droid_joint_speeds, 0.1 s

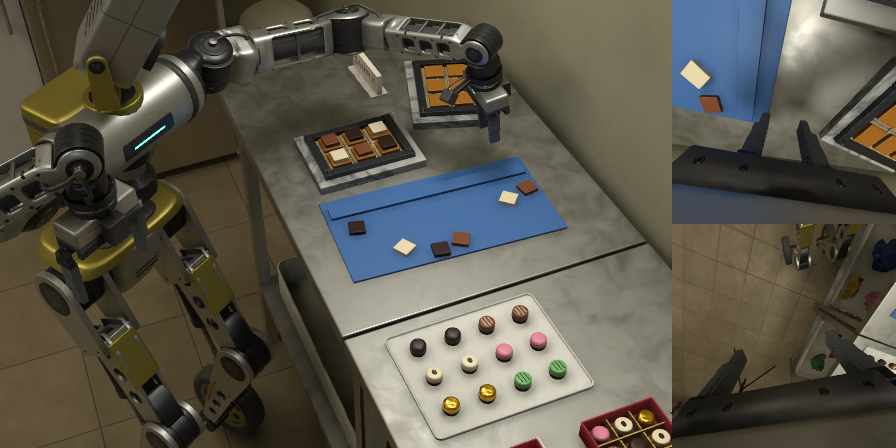R joints 149 60 -110 105 127 -113 48, 329 -289 315, 0 0 -100, 0 100 0, 110. L joints 69 67 -55 69 70 -97 51, 472 545 72, 7 12 -99, -81 58 2, 39. Torso joints 397. Base. Camera 1203 -876 1329, -45 57 -69, 81 59 -4

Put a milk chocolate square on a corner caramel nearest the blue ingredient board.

[0.00, 0.00, 0.00, 0.00, 0.00, 0.00, 0.00, 0.00, 0.28, -0.73, -0.06, -0.67, -0.50, 0.10, 0.35, 0.65, 0.000, 0.000, 0.000, 0.00]
